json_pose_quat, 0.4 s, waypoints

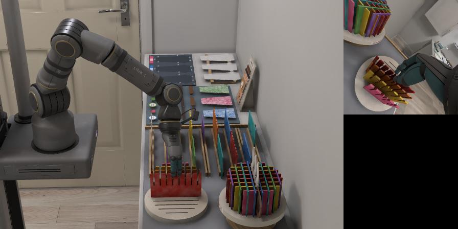R 437 -209 913, 2 5 -100, 1 -100 -5, 4, tips 13 30 104, 19 47 105, 3 46 104. Base. Camera 390 -1490 1811, 2 87 -49, 100 -3 0
{"arm": {"position": [0.437, -0.209, 0.913], "rotation": [0.024, -1.000, -0.006, -0.011], "gripper": 0.004, "thumb": [0.013, 0.030, 0.104], "index": [0.019, 0.047, 0.105], "middle": [0.003, 0.046, 0.104]}, "base": [0.000, 0.000, 0.000]}

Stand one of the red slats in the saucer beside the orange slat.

{"arm": {"position": [0.470, -0.172, 0.941], "rotation": [0.019, -0.989, -0.144, -0.008], "gripper": 0.006, "thumb": [0.013, 0.029, 0.104], "middle": [0.003, 0.048, 0.105]}}
